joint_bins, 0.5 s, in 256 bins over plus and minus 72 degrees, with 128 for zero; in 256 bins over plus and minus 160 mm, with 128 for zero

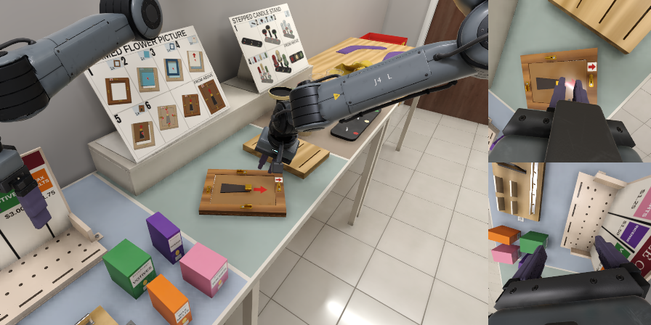R joints 35 -8 1 52 49 -84 120, 599 -227 210, 2 4 -100, 25 -97 -3, 94. L joints 34 35 -102 102 -39 -27 -36, 133 54 97, -25 -34 -91, -18 94 -31, 19. Torso joints 687. Base. Camera 755 289 589, -73 -36 -59, -44 90 0

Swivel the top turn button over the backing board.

128 128 128 128 128 128 128 255 115 119 126 124 130 79 152 51 128 128 128 128
